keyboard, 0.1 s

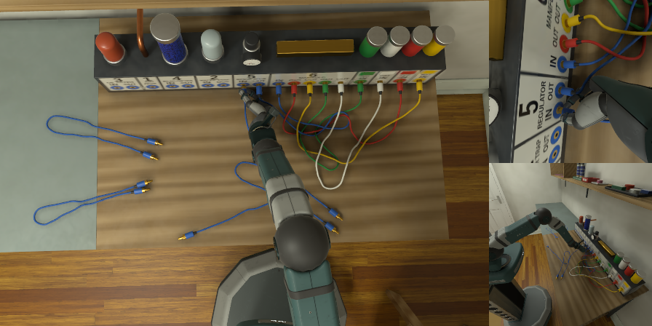R 10 1228 359, -60 20 77, 54 82 20, 2, tips 14 36 124, 20 61 126, 7 45 63. Base. Camera 1276, 1 99 13, 100 -1 0

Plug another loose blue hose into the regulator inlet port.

> d1 f1 s5 k2 z2 thumb -1 -7 1 index -1 7 2 middle 0 1 2 B 0 0 0.1
